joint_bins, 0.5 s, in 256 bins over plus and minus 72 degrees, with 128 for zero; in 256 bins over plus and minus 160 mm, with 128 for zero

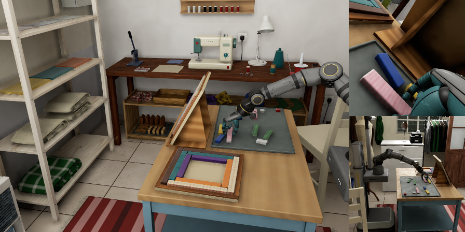R joints 59 57 53 85 -54 26 8, 584 -174 21, 3 1 -100, 100 0 3, 17, tips 13 19 104, 13 60 105, 6 37 62. Torso joints 469. Base. Camera 539 1178 702, 21 -89 -40, -98 -21 -3

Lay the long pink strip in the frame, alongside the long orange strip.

128 128 128 128 128 128 128 25 128 132 128 128 123 128 128 128 128 128 128 128 128
